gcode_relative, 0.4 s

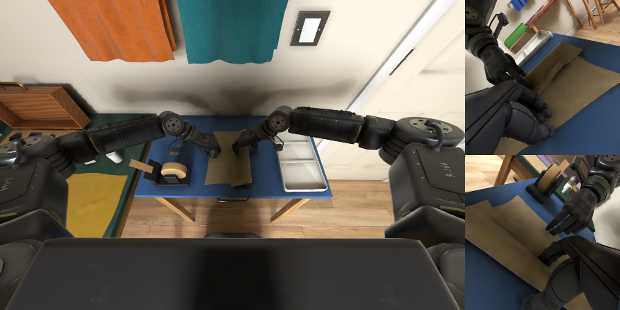R 459 -52 815, 0 0 -100, 4 100 0, 55, tips 13 6 105, 20 73 105, 5 74 105, -8 34 55, -17 33 50. L 446 83 813, 0 -7 -100, 0 100 -7, 10, tips 12 -28 105, 20 -51 105, 5 -51 105, -8 -34 56, -18 -33 50. Base. Head 0 58. Camera 122 0 1337, 53 0 -85, 0 -100 0

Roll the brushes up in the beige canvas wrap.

T1 G91 G1 X0.0 Y4.9 Z-0.1 A0.0 B0.0 C0.0 S41.8
T1 M100 (thumb) 0.0 4.3 0.0
T1 M100 (index) 0.0 -5.3 0.0
T1 M100 (middle) -0.1 -5.7 0.0
T2 G91 G1 X0.0 Y0.0 Z0.0 A0.0 B0.0 C0.0 S10.6
